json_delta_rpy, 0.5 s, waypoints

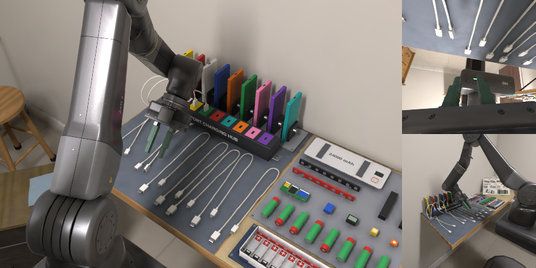R 389 130 103, -74 -8 -67, 24 -96 -16, 27. Base. Camera -119 -424 836, 58 46 -67, 60 -80 -2

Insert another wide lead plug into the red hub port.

{"arm": {"position": {"x": -47.0, "y": 0.8, "z": -47.0}, "rotation": {"roll": -12.1, "pitch": 9.5, "yaw": -11.7}}, "base": {"forward": 0.0, "left": -0.1, "turn_left": 0.0}}
